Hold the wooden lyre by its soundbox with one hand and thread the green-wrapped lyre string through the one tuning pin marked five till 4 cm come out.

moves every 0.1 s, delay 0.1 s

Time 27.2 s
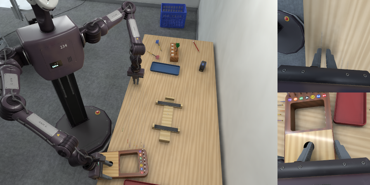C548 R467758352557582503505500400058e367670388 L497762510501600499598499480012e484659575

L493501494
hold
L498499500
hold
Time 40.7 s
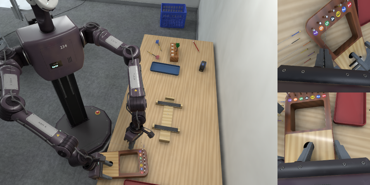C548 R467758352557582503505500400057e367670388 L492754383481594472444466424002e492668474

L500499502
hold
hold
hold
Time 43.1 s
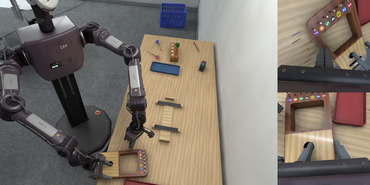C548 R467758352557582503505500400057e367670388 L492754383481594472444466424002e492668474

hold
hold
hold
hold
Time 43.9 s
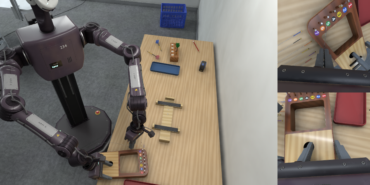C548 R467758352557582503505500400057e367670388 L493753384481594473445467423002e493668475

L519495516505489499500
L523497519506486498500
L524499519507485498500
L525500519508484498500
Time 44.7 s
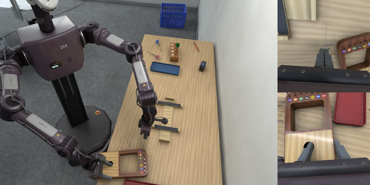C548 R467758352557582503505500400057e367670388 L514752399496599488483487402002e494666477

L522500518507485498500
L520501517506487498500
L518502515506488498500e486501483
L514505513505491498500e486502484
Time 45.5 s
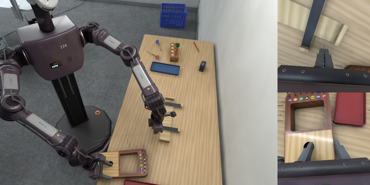C548 R467758352557582503505500400057e367670388 L527757408501600499509499400002e490668471

L499510502e491510491
L498509502e492509492
L498505503
L499502504
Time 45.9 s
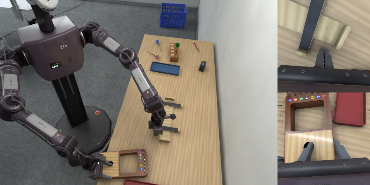C548 R467758352557582503505500400057e367670388 L527761408501600499509499400002e488670470

L499500503
hold
hold
hold
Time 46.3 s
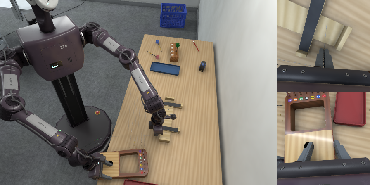C548 R467758352557582503505500400057e367670388 L528761408501600499509499400002e488670469

hold
L496499503
L496499504
hold
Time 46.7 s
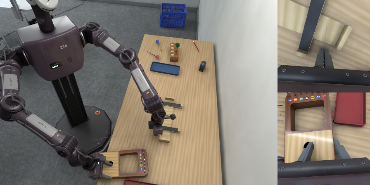C548 R467758352557582503505500400057e367670388 L527761408501600499509499400002e489670470

hold
hold
hold
hold
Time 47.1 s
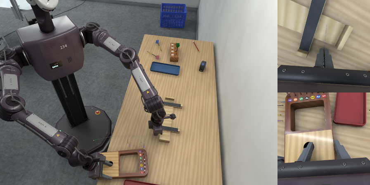C548 R467758352557582503505500400057e367670388 L527761408501600499509499400002e489670470

hold
hold
hold
L497501503500500500510
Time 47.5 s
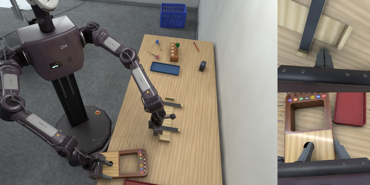C548 R467758352557582503505500400057e367670388 L527761408501600499509499400002e489670470

L497503503
L498503502
L498502502
L498501503
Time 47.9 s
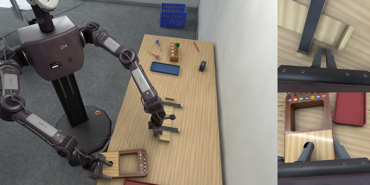C548 R467758352557582503505500400057e367670388 L527763408501600499509499400012e488671470

L498501503
L498502503
hold
L498500503
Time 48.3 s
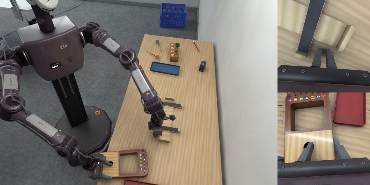C548 R467758352557582503505500400057e367670388 L527764408501600499509499400012e488672470

hold
hold
hold
hold
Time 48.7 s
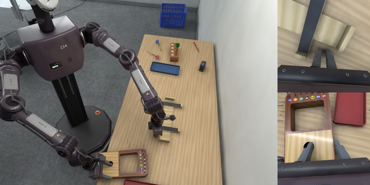C548 R467758352557582503505500400057e367670388 L527764408501600499509499400012e488672470

hold
hold
hold
hold
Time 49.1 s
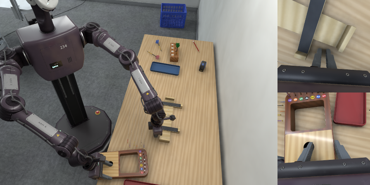C548 R467758352557582503505500400057e367670388 L527764408501600499509499400012e488672470

hold
hold
hold
L498495502
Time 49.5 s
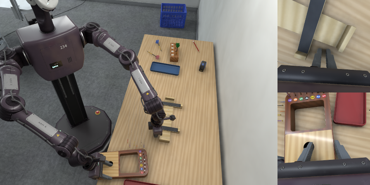C548 R467758352557582503505500400057e367670388 L527764408501600499509499400012e488672470

L497489503
L494478504500498500500
L491469506499496500500
L485467509499492500500e516476521
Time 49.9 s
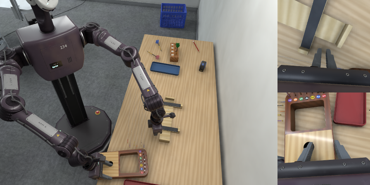C548 R467758352557582503505500400057e367670388 L525755409501600498512498401012e493666475

L479469513499488501500e515474523
L470474516498483501500e515476527
L463480519497479501500e515480532
L456487522497475501500e512485530
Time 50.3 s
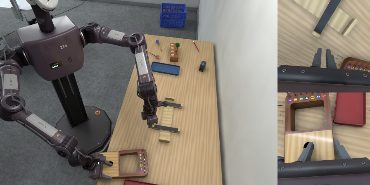C548 R467758352557582503505500400057e367670388 L513744415502600495536495407012e501655490

L452492524497472502500e510493528
L451495525497471502500e507496522
L451496524497470502500e505497518
L450496524496470503500e504499516
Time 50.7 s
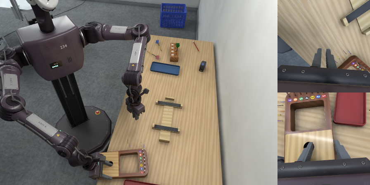C548 R467758352557582503505500400057e367670388 L493741426503600491572492431012e505652502

L450496524496471503500
L451496524496471503500
L451496524496470504500e501502503
L451496524496470504500e498492496
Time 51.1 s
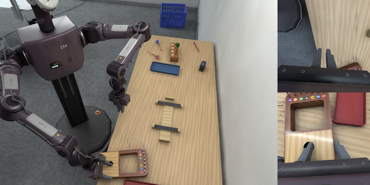C548 R467758352557582503505500400057e367670388 L471740436504599486595492470012e506653506

L452496523496472504500e496491489
L462497519497477503500
L474498513498484503500
L487498507499492502500
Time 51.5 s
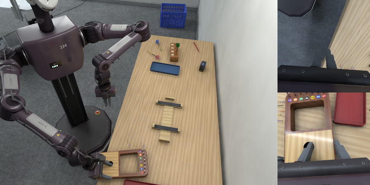C548 R467758352557582503505500400057e367670388 L455738444505598482600495504012e505650502

L496499503
hold
hold
hold
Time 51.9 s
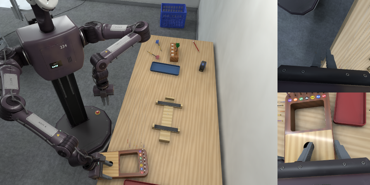C548 R467758352557582503505500400057e367670388 L454738445505598482600496506012e505650502

hold
L500500499
L500500498
hold
hold
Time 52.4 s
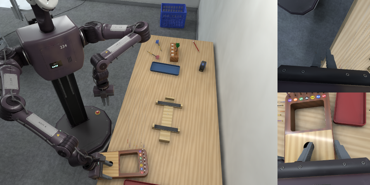C548 R467758352557582503505500400057e367670388 L454739444505598482600496506012e505650502

hold
R498500501500500500510
hold
hold
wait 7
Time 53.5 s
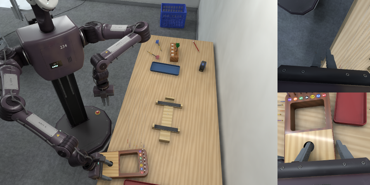C548 R467759352557582503505500400067e367670388 L454739444505598482600496506012e505650502

R498497500
R496495501
R492489501
R486483501
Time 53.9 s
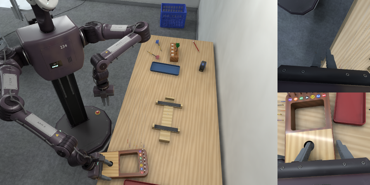C548 R466757352557582503505500400067e365668387 L455739444505598482600496506012e505650502

R479480502
R473481505500500501500
R466484508500500502500
R460487511500499502500
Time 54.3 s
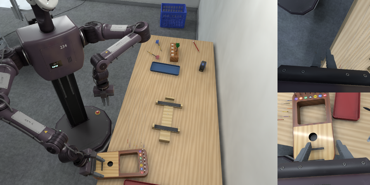C548 R454749354556583503505500400067e351661384 L454739444505598482600496506012e505650502

R455489514500499503500
R452491516500499503500
R452494517500500503500
R454495516500500503500
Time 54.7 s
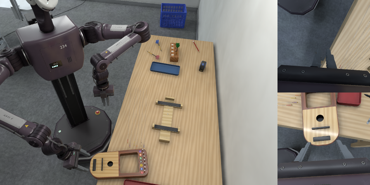C548 R434745360553585502506499400067e332656384 L454739444505598482600496506012e505650502

R454494516500499504500
R452494516501499504500
R450494517500499504500
R449494517500499503500
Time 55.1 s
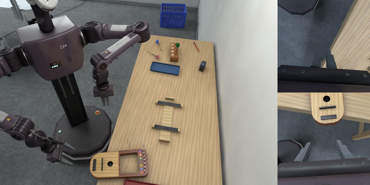C548 R413742367548588503506499400067e313654388 L454739444505598482600496506012e505650502

R450494517500499503500
R450494517500500504500
R450494517500500504500
R450494517501499504500
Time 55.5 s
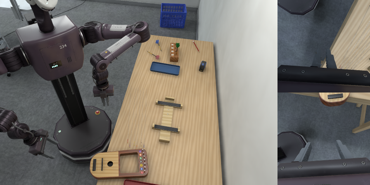C548 R391740374545590502507499400067e293657399 L454738444505598482600496506012e505650502

R456495515501499504500
R467496511
R481498507500500502500
R493499503
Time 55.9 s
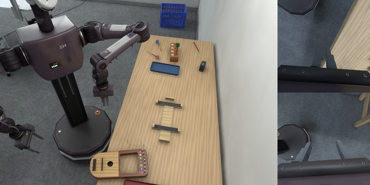C548 R377738379541591503507500400067e282662409 L454738444505598482600496506012e505650502

R499499501
hold
hold
hold
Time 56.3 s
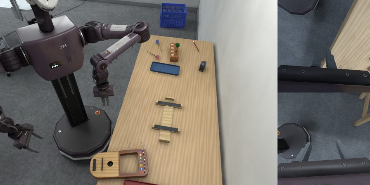C548 R377738379541591503507500400067e282662409 L454739444505598482600496506012e505650502

hold
hold
R501499501
hold
hold
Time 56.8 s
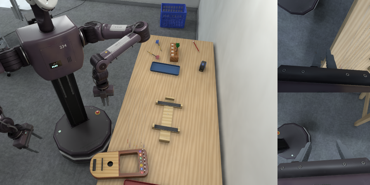C548 R377738379541591503507500400067e282662409 L454738444505598482600496506012e505650502

hold
R498508504500500501460 L499497500501500500500
R496520508499500502460 L497494499501501500500
R494533512499499503460 L495490498501502500500e495486494
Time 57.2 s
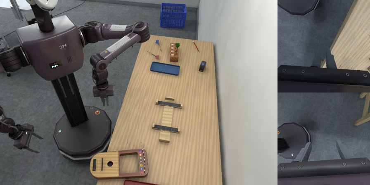C548 R376742380539592503507500400067e283663409 L454737444505598483600496505012e504650501

R492543514499499504500 L493487497502503500500e492479491
R491547515500500505460 L492486496502504500500e491477491
R491547515500500505466e510506489 L492486496502503500500e491477492
R491545515499499505500e511511489 L493486497502503500500e492484493
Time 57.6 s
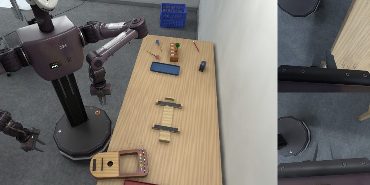C548 R372762386533594503509500400027e286664405 L450732442504599486600496500012e500640497

R491544515499500505500 L493487498502503501500e493490494
R492544515499500504500 L493487498502503501500
R491546515499500505500e517515487 L493486497502503500500e492487493
R491548516499499505500 L492486496502503500500e489482493
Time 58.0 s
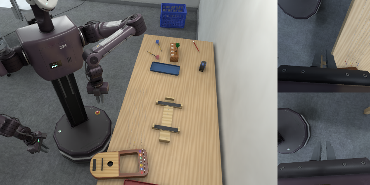C548 R368783392525597502509500400012e292670400 L447726440503599489600496496012e497635494

R491548516499499505500 L492486496502503500500e490484495
R491547515499500505500e520524490 L493486497502503500500e492490495
R491547515499500505500 L493486497502503501500e493492495
R491547516499500505500 L493486497502503501500
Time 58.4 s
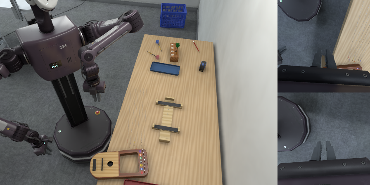C548 R364805399517598502510500400012e301680395 L444720438502600492600497491012e493629493

R491546515499499505500 L492486498502503500500
R491544515499499504500 L493487497502503500500e489488494
R492543514499500504500 L493487497502503500500e487483497
R491544515499500505500 L493487497502503500500e488486497
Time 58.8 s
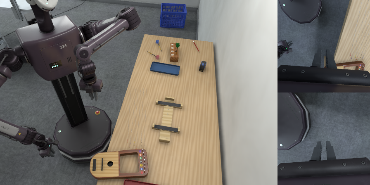C548 R361825405510599501511500401012e312693394 L441714436502600495599497486012e489623491

R491546515499499505500 L492486497502503501500
R491547515500499505500 L492486497503504501500
R492545515500500505500 L493486497502503500500
R494535512499500504500 L495489498501502500500
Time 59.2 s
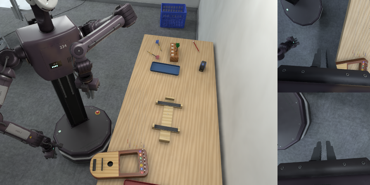C548 R357846411502600501512501401012e324708399 L437708434501600498598499481012e485620489

R496523508499500502500 L497493500501502500500
R498511504 L498496501
hold
hold
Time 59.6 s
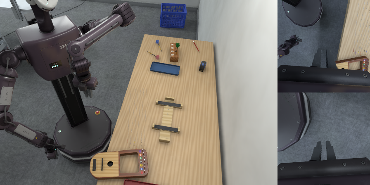C548 R356853413501600500512500401012e327713402 L436706433501600499598499480012e484619488

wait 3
L501500502
R500500500
L501500502
hold
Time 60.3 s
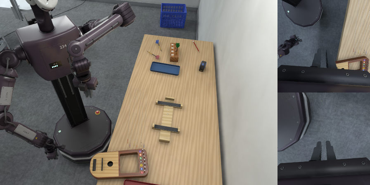C548 R356853413501600500512500401012e327713402 L437706433501600499598499480012e484619489

L500499502
hold
L500500501
R500502500 L500503501
R500506500e502507500 L500506502e499506500
R500509501e501511499 L500509502e499510501
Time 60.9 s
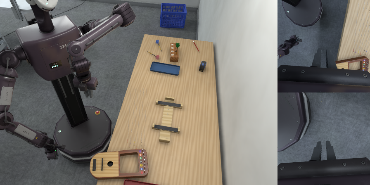C548 R356854413501600500512500401012e328715403 L436707434501600499598499480012e484620489

R500512501e500514499 L500512501e499514500
R500515500e501516500 L500515501e500516499
R501518500e502519501 L500519501e500519499
R500521501e502522502 L500521501e500521498
